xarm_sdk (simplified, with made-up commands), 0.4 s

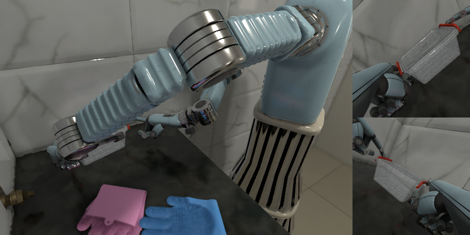R 407 312 24, 14 28 -95, 96 18 20, 0, tips 35 119 86, 7 208 75, 6 62 69, -9 58 64, -22 58 57. L 455 555 62, -9 3 -100, -95 29 9, 0, tips 35 -120 83, 7 -202 86, 6 -62 69, -9 -57 67, -21 -57 61. Camera -16 793 509, 45 -73 -51, -84 -54 3
right.set_servo_cartesian([407.0, 312.5, 23.8, 168.4, -14.0, 103.5])
right.set_gripper_position(0)
right.move_thumb(34.6, 119.1, 86.0)
right.move_index(7.2, 207.6, 75.0)
right.move_middle(6.1, 62.4, 68.7)
right.move_ring(-9.1, 57.8, 64.1)
right.move_little(-21.6, 58.2, 56.8)
left.set_servo_cartesian([455.4, 555.1, 62.0, 174.6, 0.0, -106.8])
left.set_gripper_position(0)
left.move_thumb(34.5, -120.0, 83.4)
left.move_index(6.6, -202.2, 86.4)
left.move_middle(6.1, -62.4, 69.2)
left.move_ring(-9.1, -57.4, 66.7)
left.move_little(-21.5, -56.5, 60.8)

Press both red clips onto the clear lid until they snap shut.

right.set_servo_cartesian([402.4, 286.3, 29.2, 170.6, -11.9, 107.2])
right.move_thumb(34.6, 119.1, 85.9)
right.move_index(20.7, 201.9, 90.8)
right.move_middle(6.1, 62.5, 68.4)
right.move_ring(-9.1, 57.9, 63.7)
right.move_little(-21.1, 57.6, 57.5)
left.set_servo_cartesian([468.0, 588.1, 64.1, 172.6, 0.6, -111.3])
left.move_thumb(34.6, -120.1, 83.3)
left.move_index(21.1, -203.6, 87.7)
left.move_middle(6.0, -62.6, 69.2)
left.move_ring(-9.2, -57.9, 67.0)
left.move_little(-20.5, -56.4, 61.2)
